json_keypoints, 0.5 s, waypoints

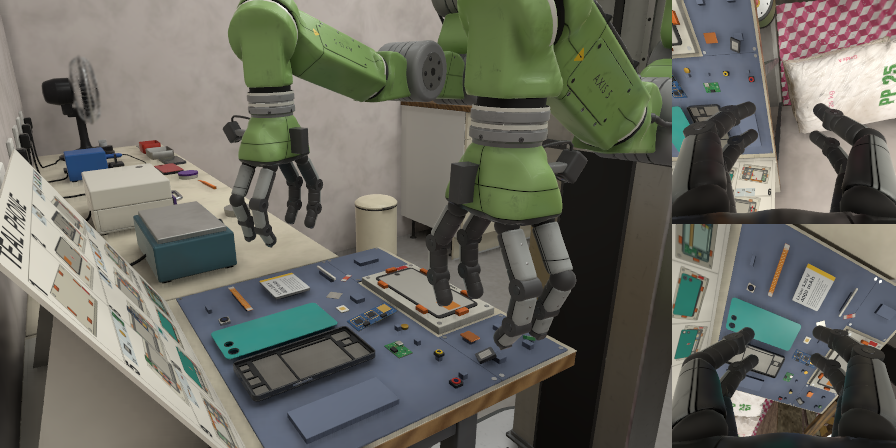R 549 -48 141, 0 0 -100, -90 -43 0, 65, tips 18 -40 147, 18 40 147, -18 40 147, -18 -40 147. L 481 272 139, 4 -1 -100, 8 100 -1, 64, tips 18 40 147, 18 -40 147, -18 -40 147, -18 40 147. Base. Camera 788 562 359, -45 -84 -32, -88 48 -4
{"right": {"points": [548.9, -47.6, 260.9, 587.1, -30.0, 140.8, 510.6, -66.2, 141.0], "thumb": [18.4, -40.4, 146.8], "index": [18.4, 40.3, 147.0], "middle": [-18.4, 40.3, 147.0], "ring": [-18.4, -40.3, 147.0]}, "left": {"points": [475.9, 273.0, 258.7, 483.7, 313.4, 138.5, 477.4, 229.9, 139.1], "thumb": [18.4, 40.1, 146.6], "index": [18.4, -39.6, 146.6], "middle": [-18.4, -39.9, 146.9], "ring": [-18.4, 40.2, 146.7]}, "base": [0.0, 0.0, 0.000]}

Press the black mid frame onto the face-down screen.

{"right": {"points": [568.3, 30.6, 228.7, 581.4, 70.1, 108.5, 554.8, -10.1, 109.0], "thumb": [18.4, -40.2, 147.1], "index": [18.4, 40.4, 147.1], "middle": [-18.4, 40.4, 147.1], "ring": [-18.4, -40.4, 147.1]}, "left": {"points": [485.1, 294.5, 253.9, 492.3, 336.5, 134.2, 490.6, 252.4, 134.1], "thumb": [18.4, 40.7, 146.8], "index": [18.4, -39.3, 146.6], "middle": [-18.4, -40.1, 146.9], "ring": [-18.4, 40.7, 146.8]}, "base": [-0.1, -0.5, 0.000]}
